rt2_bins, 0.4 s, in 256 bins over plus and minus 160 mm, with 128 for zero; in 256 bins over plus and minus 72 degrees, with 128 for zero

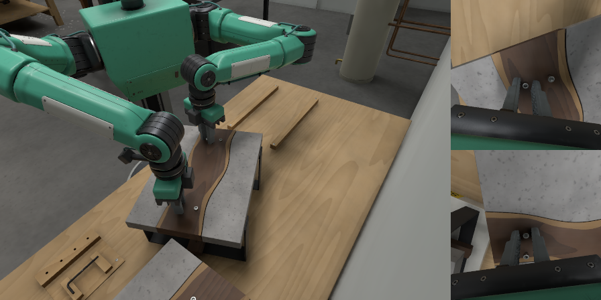R 675 -165 939, 0 0 -100, -82 57 0, 19. L 505 4 939, 0 0 -100, 96 28 0, 19. Base. Camera 1068 -246 1471, -63 34 -69, 52 85 -5

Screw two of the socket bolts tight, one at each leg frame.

0 128 128 128 128 128 166 212 128 128 129 128 128 166 212 128 128 128
